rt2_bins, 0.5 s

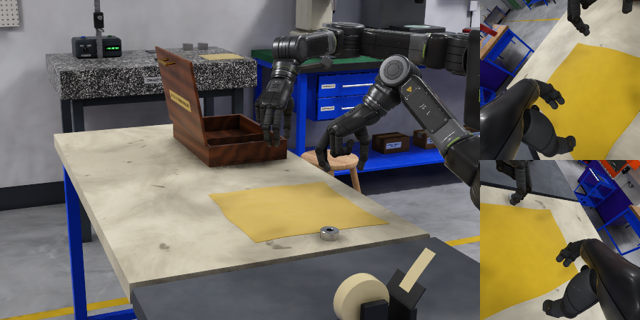R 543 -181 131, -3 3 -100, 68 73 0, 66, tips 15 6 124, 24 87 125, 6 87 125, -10 40 66, -22 39 60. L 473 25 118, 0 0 -100, -95 31 0, 55, tips 15 -12 124, 23 -82 126, 6 -82 126, -10 -40 66, -22 -39 60. Base. Camera 1081 1286 535, -27 -92 -28, -96 29 0

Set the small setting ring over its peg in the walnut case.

0 127 128 128 128 128 128 78 128 128 128 128 128 128 128 128 128 128 128 128 128 128 128 127 128 128 128 128 128 108 128 128 128 128 128 128 128 128 128 128 128 128 128 128 128 97 157 146
